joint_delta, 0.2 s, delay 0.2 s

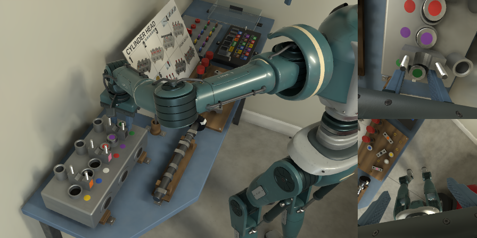R joints 120 32 -87 112 -59 97 -98, 342 -86 416, 0 0 -100, 0 -100 0, 110. L joints 84 95 -106 94 89 -68 -51, 319 565 115, 0 0 -100, 77 64 0, 41. Torso joints 476. Base. Camera -415 815 942, 59 -37 -72, -47 -88 7

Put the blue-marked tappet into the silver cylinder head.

L521520550531496428511500 B500500500
